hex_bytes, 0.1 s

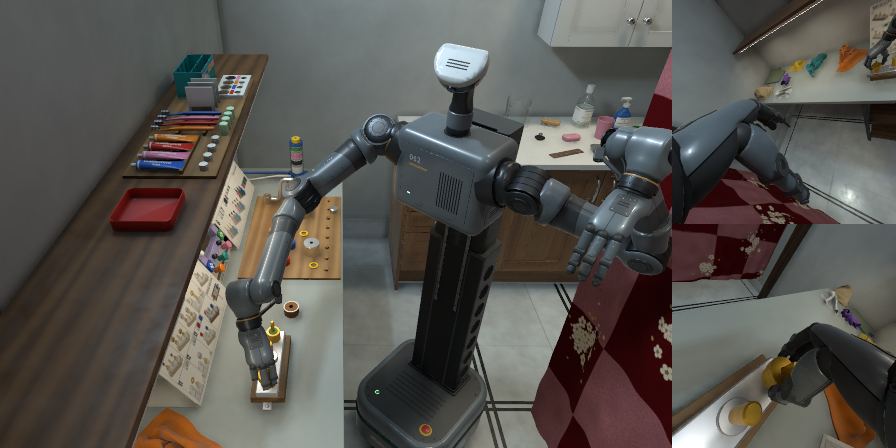R -179 1075 802, 0 100 0, 35 0 -94, 42, tips 17 18 124, 26 76 125, 6 76 125, -13 40 66. L 485 613 724, 0 100 0, 69 0 72, 96, tips 17 13 122, 29 -106 123, 6 -107 125, -18 -107 121. Base. Camera 1158, 0 60 80, 100 0 0

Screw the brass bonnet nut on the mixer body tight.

8038078027F37F77BF98F80080F800800800800800800800800800800800800800800800800000800800800800800800800800800800800800800800800
